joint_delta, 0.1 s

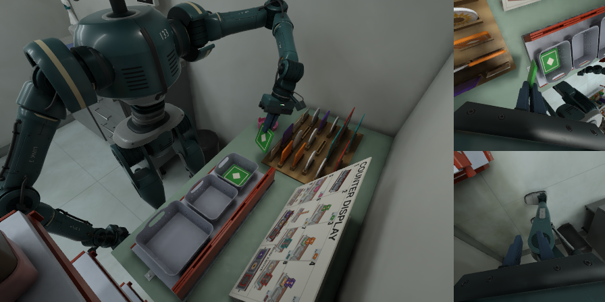R joints 17 51 -104 67 -28 12 -139, 114 -315 565, -7 41 -91, -100 2 8, 30. L joints 101 65 -116 113 -73 62 12, 390 231 993, -7 -35 -93, -46 -82 35, 5. Torso joints 478. Base. Camera 715 -307 1509, -50 50 -71, 73 68 -3

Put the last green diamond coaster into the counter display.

L465490509515519432574495
